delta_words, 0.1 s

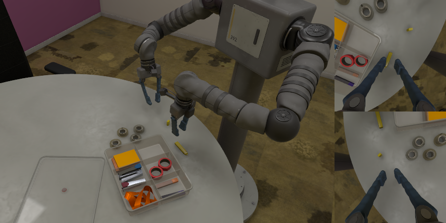R -22 817 1027, 16 95 -27, -88 2 -47, 25. L 90 813 838, -2 99 12, 70 -7 71, 26. Camera 916, 3 65 76, 100 -5 0

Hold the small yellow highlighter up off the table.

L right 7 down 17 near 2 tipaway 1 cw 9 tipleft 5 open 5
